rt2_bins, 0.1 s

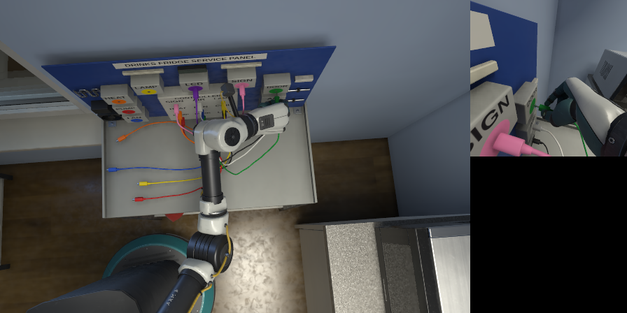R 545 -612 284, 51 -31 -80, -20 -95 25, 1, tips 15 35 124, 16 58 126, 7 45 65, -10 42 57, -22 41 52. Base. Camera 248 -440 1270, 17 -3 -98, -19 -98 0

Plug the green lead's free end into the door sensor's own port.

0 129 127 128 128 128 128 255 128 128 128 128 128 128 128 128 128 128 128 128 128 128 128 128 128 128
